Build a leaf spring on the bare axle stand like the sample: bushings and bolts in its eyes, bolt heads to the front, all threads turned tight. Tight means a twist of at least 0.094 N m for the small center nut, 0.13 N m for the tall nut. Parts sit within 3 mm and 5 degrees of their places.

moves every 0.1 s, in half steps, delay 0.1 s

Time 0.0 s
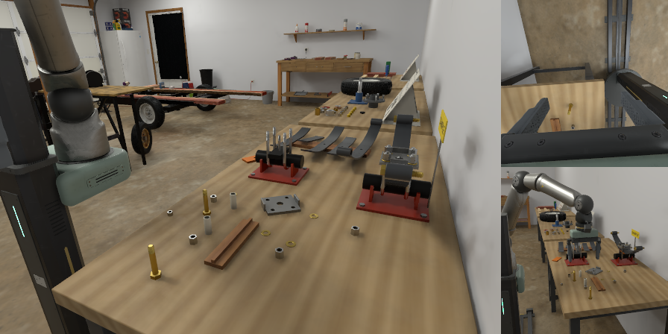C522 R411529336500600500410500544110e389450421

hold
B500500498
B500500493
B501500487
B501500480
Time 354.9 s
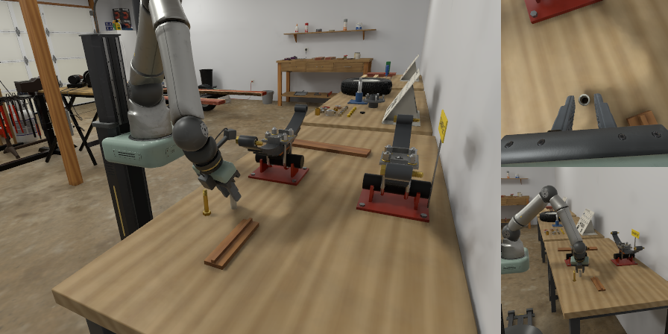C522 R484593432533586538575500433029e446468457

R500500500500500500471
hold
hold
hold
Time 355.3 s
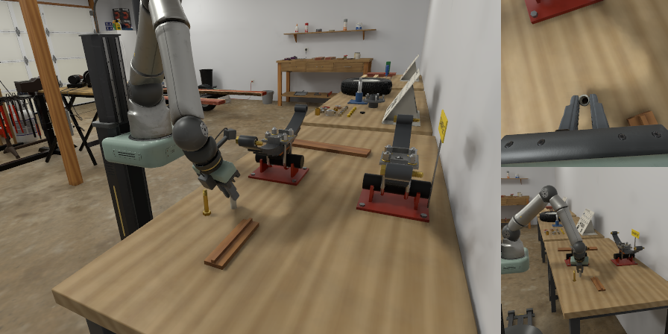C522 R484593432534586538575500433016e446468457

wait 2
R500482498
R496460497500498500500
R489436494500492502500
R477422489500486502500
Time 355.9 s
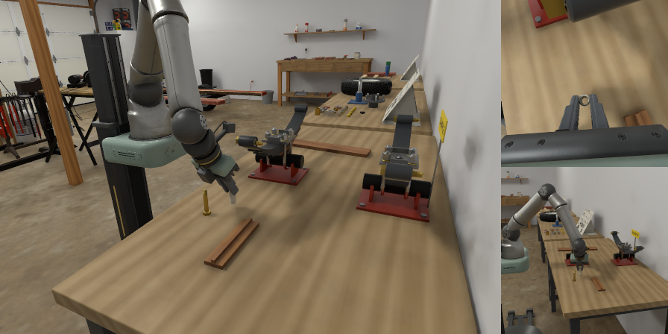C522 R483585431532587538576500435016e444463461

R457418479498472500500
R438428470500462500500
R436452470502460500500
R445478476502464500500
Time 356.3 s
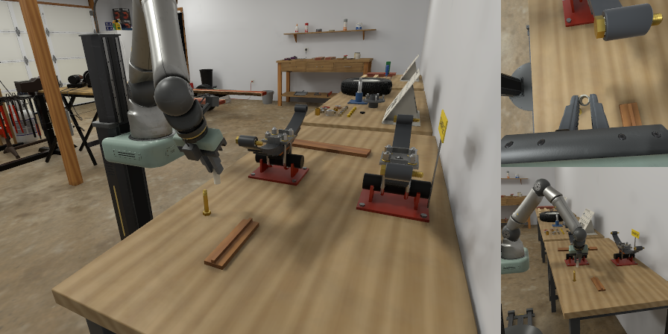C522 R473571426524587543588500453016e440459465

R464502482502476500500
R483518491502490500500
R494516497500496500500
hold
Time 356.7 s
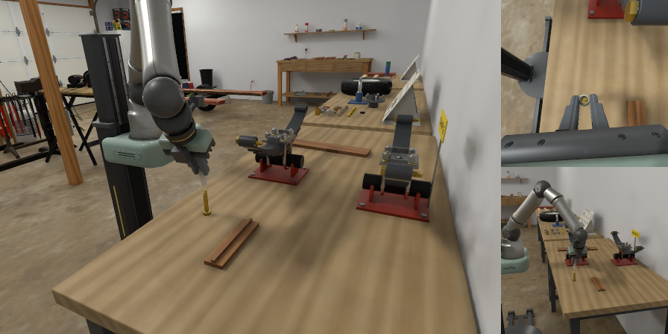C522 R466572423517586548594500467016e438461461

hold
hold
R502488500
R502478500500498500500
R500484500500494500500
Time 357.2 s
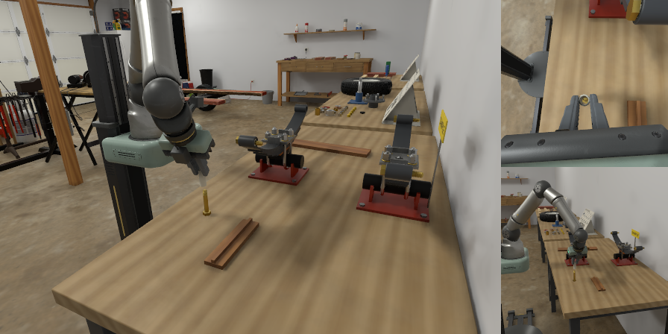C522 R466570423517587547594500467016e438460462

R500500500500490500500
R500514500500492500500
R500520500
R500514500
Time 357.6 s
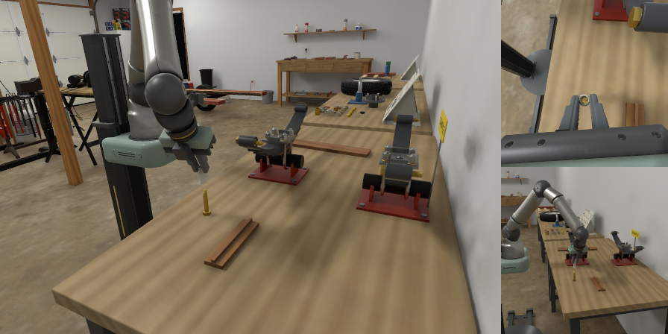C522 R466571423514587548596500472016e439461461

hold
hold
R500488500
R500478500500502500500
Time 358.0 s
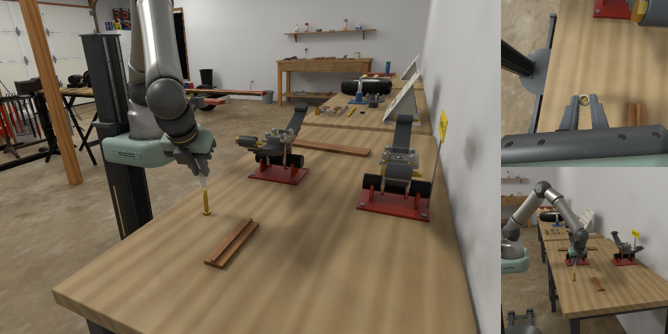C522 R466572423514587548596500472016e439461461

R500484500500506500500
R500498500500510500500
R500512500500508500500
R498518500
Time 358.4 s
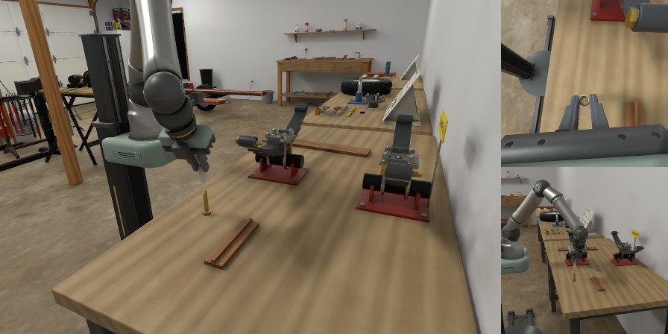C522 R466570423516587547595500467016e438460462

R500514500
hold
hold
hold
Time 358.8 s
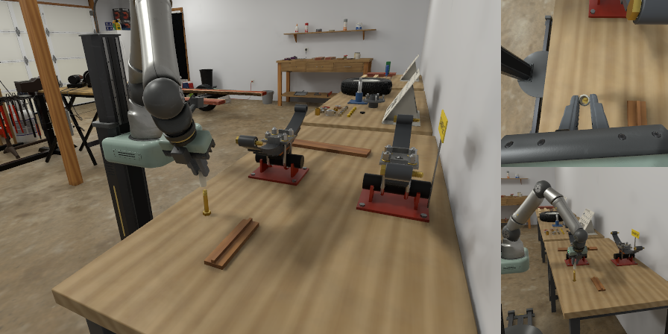C522 R466572423517587547594500467016e438461461

R500486500
R500476500
R500494500
R500518498
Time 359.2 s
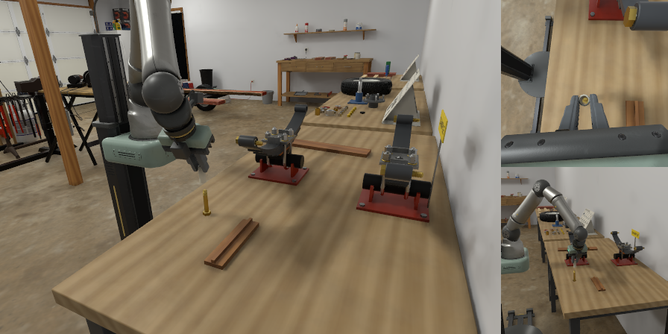C522 R466570423517587547594500467016e438460462

R500520500
hold
hold
hold
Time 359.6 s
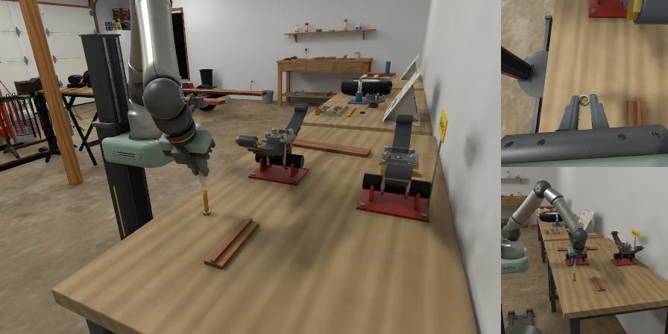C522 R466572423517587547594500467016e438461461

R501506504
R503512509
R503518507
R501524504
R500536500
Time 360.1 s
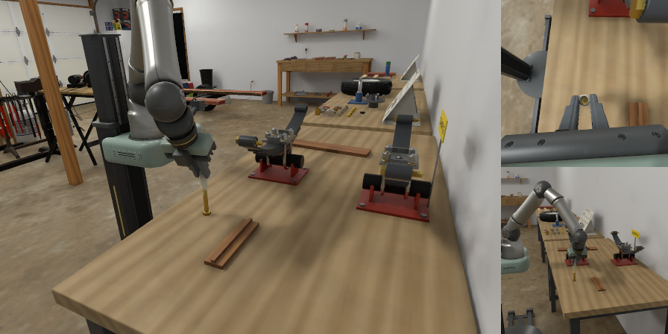C522 R466574425517587547594500467016e439462460

R500546500
R500552500
R500552500
R500544500
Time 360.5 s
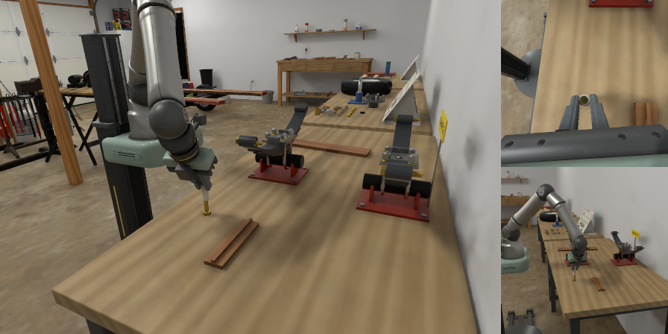C522 R466585425517586547594500467016e441468455

R500534500
R498518500
hold
hold
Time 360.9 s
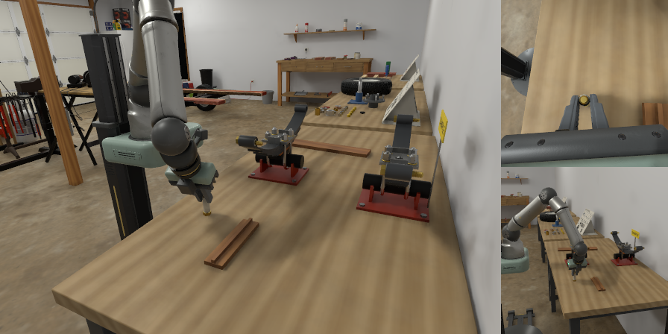C522 R466591425517587547594500467016e442471453

hold
R500500500500500502515
hold
hold
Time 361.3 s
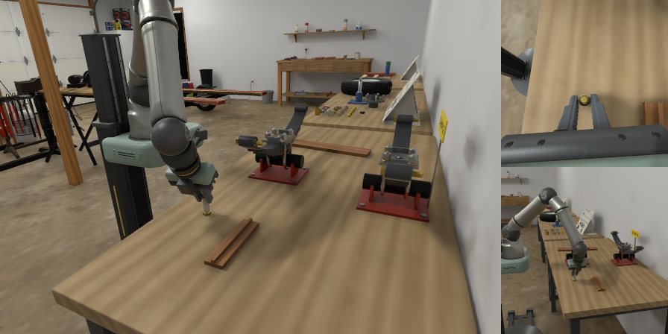C522 R466591425516587547594500467031e442470453

hold
R500500500502500498500
R502504500511500496500
R502510500524500491500
R502516502538500488500
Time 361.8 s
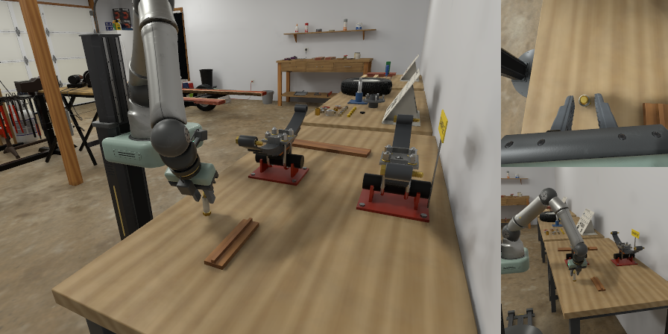C522 R466592425517585550594500467031e442472451

R501520504547500483500
R500520502545500483500
R500516502538500488500
R500520502524500491500
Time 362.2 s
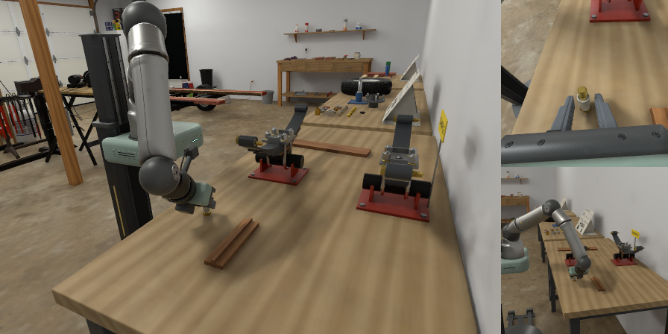C522 R467595425525563573595500467031e438488438

R502524502511500496500
R500516500
R502504500500500500469
R500500500
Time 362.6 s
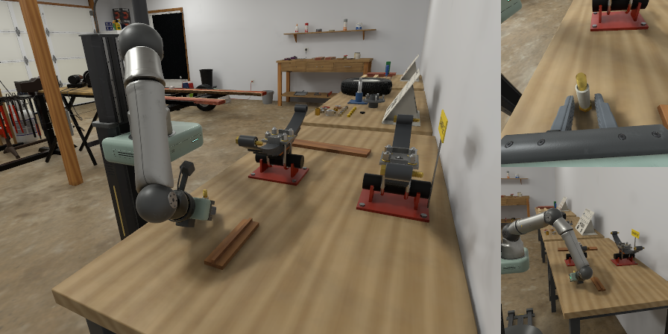C522 R467600426527553580595500468031e437498433

hold
hold
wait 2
R500476500
R502448502
